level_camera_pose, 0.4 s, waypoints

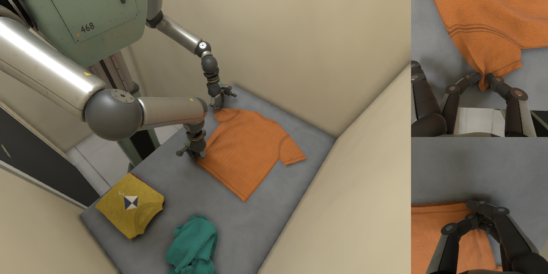R -51 766 434, 0 100 0, -76 0 65, 0, tips 0 0 140, 23 -13 139, 0 14 148, -23 0 141. L 69 767 730, 26 94 -24, -66 -1 -75, 7, tips 0 21 145, 23 -102 130, 0 -4 147, -23 -102 130. Base. Camera 785, -1 82 57, 100 2 0
R487691358500600500424500565000t500500500i500500500m500500500r500500500 L517692433526594476434499425007t500500500i500500500m500500500r500500500 B500500500

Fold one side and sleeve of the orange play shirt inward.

R487692359499600500424500565000t500519486m500475490r500498499 L517693433526594477434499425000t500485495i500507506m500520489r500507506
